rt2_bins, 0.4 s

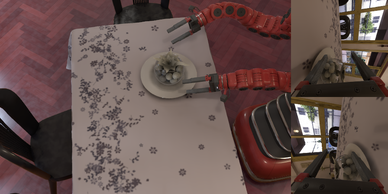R 651 -333 128, 94 22 -26, -27 0 -96, 80. L 652 -44 125, 94 -23 -26, 27 -1 96, 80. Camera 960 744 1435, -8 -51 -86, -98 20 -3

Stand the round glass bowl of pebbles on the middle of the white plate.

0 125 126 132 128 128 128 1 125 131 132 128 128 128 0
